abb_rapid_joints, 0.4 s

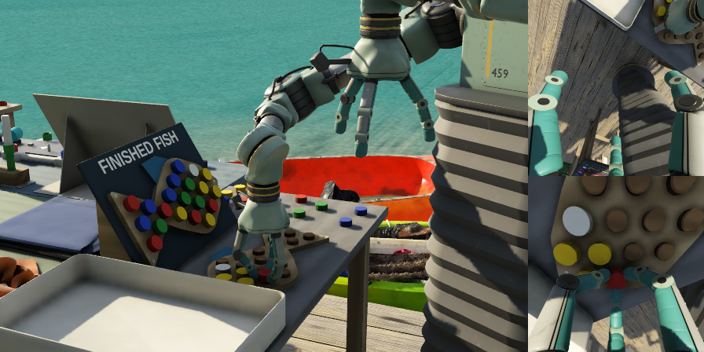R joints 53 40 -71 91 -150 102 46, 493 -249 33, 0 -1 -100, -86 51 0, 23, tips 0 -18 146, 18 10 146, -17 10 146. L joints 100 13 -86 98 -119 117 -43, 452 -7 340, 0 0 -100, 0 -100 0, 142, tips 0 82 147, 71 -41 147, -71 -41 147. Torso joints 477. Base. Camera 1198 739 601, -56 -78 -30, -81 58 -1
T_ROB_R: MoveAbsJ [53.2,40.3,-70.8,91.2,-149.6,102.4,46.4], vmax, fine, tool0;
T_ROB_R: g_MoveTo 22.8;
T_ROB_R: Set_thumb [0.0,-18.0,145.6];
T_ROB_R: Set_index [18.1,10.0,145.7];
T_ROB_R: Set_middle [-16.5,10.4,145.9];
T_ROB_L: MoveAbsJ [100.1,12.7,-85.6,97.7,-118.7,117.0,-43.3], vmax, fine, tool0;
T_ROB_L: g_MoveTo 142.1;
T_ROB_L: Set_thumb [0.0,82.0,146.6];
T_ROB_L: Set_index [71.1,-41.0,146.5];
T_ROB_L: Set_middle [-71.1,-41.1,146.5];
Set_torso [477.0];
Set_base [0.0,0.0,0.0];

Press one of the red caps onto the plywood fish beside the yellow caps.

T_ROB_R: MoveAbsJ [52.3,39.1,-73.0,87.1,-148.0,97.3,47.2], vmax, fine, tool0;
T_ROB_R: g_MoveTo 7.7;
T_ROB_R: Set_thumb [0.0,3.7,133.7];
T_ROB_R: Set_index [-11.0,-6.0,125.9];
T_ROB_R: Set_middle [12.1,-6.1,126.8];
T_ROB_L: MoveAbsJ [100.0,12.4,-85.9,96.7,-118.7,116.8,-44.1], vmax, fine, tool0;
Set_base [0.1,0.0,0.0];
